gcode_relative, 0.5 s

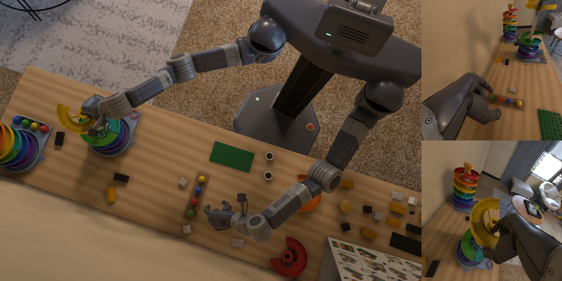R 592 -605 1088, 21 -3 -98, -3 -100 2, 20, tips 16 22 124, 16 70 125, 6 45 63, -10 43 56, -22 42 51. L 639 -88 977, -35 -30 -89, -70 72 3, 27, tips 15 -17 125, 15 -76 126, 6 -43 74, -10 -40 66, -22 -39 60. Base. Camera 677 -87 2250, -19 -11 -98, -49 87 0

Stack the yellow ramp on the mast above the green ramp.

T1 G91 G1 X3.6 Y-0.7 Z-16.8 A0.0 B0.0 C0.0 S4.6
T2 G91 G1 X0.0 Y0.0 Z0.0 A0.0 B0.0 C0.0 S27.0
